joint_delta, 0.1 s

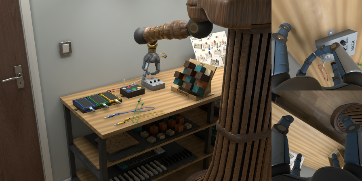R joints 100 83 -89 134 86 -96 -57, 412 -497 283, 0 0 -100, 0 100 0, 195, tips 0 -110 179, 109 0 179, 0 109 179, -109 0 179. L joints 25 75 -99 63 80 -80 78, 803 181 61, -6 6 -100, -79 -62 1, 3, tips 0 6 160, 116 0 177, 1 -16 162, -115 0 177. Torso joints 405. Base. Camera -1331 1165 938, 85 -34 -39, -38 -93 -1

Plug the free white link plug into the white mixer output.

R500500500501500500500500t500500500i500500500m500500500r500500500 L454496515437509476559497t500494496i499500500m499513491r500500500 B500500500
